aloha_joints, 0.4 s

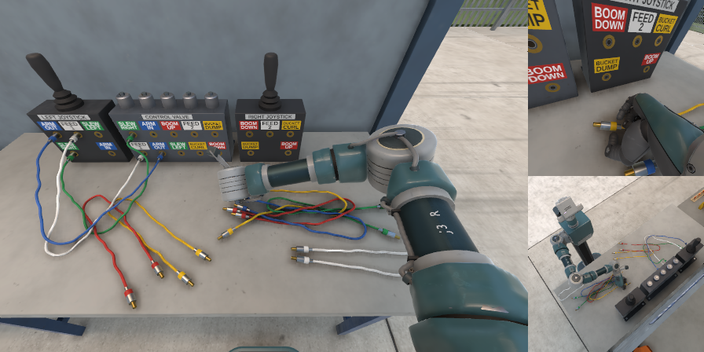R joints 88 14 -110 99 -140 81 -29, 582 68 0, 31 34 -89, 72 -70 -2, 14, tips 17 26 106, 17 68 108, 7 43 75, -10 40 66, -22 39 60. Torso joints 661. Base. Head 0 47. Camera 134 -2 522, 68 0 -73, 0 -100 0
[1.528, 0.253, -1.919, 1.728, -2.443, 1.417, -0.500, 0.15, 0.017, 0.026, 0.106, 0.017, 0.068, 0.108, 0.007, 0.043, 0.075, -0.010, 0.040, 0.066, -0.022, 0.039, 0.060, 0.661, 0.000, 0.000, 0.000, 0.000, 0.821]

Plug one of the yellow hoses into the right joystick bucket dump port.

[1.550, 0.312, -1.946, 1.753, -2.490, 1.235, -0.649, 0.05, 0.017, 0.031, 0.105, 0.018, 0.063, 0.106, 0.007, 0.043, 0.073, -0.010, 0.040, 0.065, -0.021, 0.040, 0.059, 0.661, 0.000, 0.000, 0.000, -0.001, 0.821]
